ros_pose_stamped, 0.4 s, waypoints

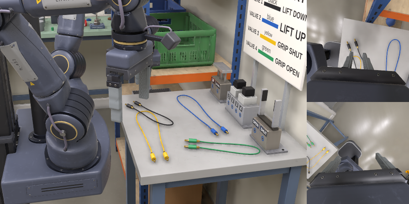R 184 -428 330, 0 0 -100, -60 -80 -1, 110. L 335 229 121, -2 27 -96, 100 9 0, 29. Base. Camera 66 -1150 663, 20 89 -41, 98 -22 1
right_pose: {position: {x: 0.1842, y: -0.4282, z: 0.3296}, orientation: {x: -0.950, y: 0.314, z: 0.000, w: 0.003}}
right_gripper: {position: 0.1100}
left_pose: {position: {x: 0.3352, y: 0.2286, z: 0.1208}, orientation: {x: -0.670, y: -0.730, z: -0.092, w: 0.099}}
left_gripper: {position: 0.0286}
base: {forward: 0.0000, left: 0.0000, turn_left: 0.000}

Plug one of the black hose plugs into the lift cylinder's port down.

right_pose: {position: {x: 0.1822, y: -0.4307, z: 0.3296}, orientation: {x: -0.948, y: 0.317, z: 0.001, w: 0.000}}
left_pose: {position: {x: 0.3252, y: 0.2642, z: 0.0497}, orientation: {x: -0.505, y: -0.846, z: -0.090, w: 0.146}}
base: {forward: 0.0002, left: -0.0002, turn_left: 0.000}
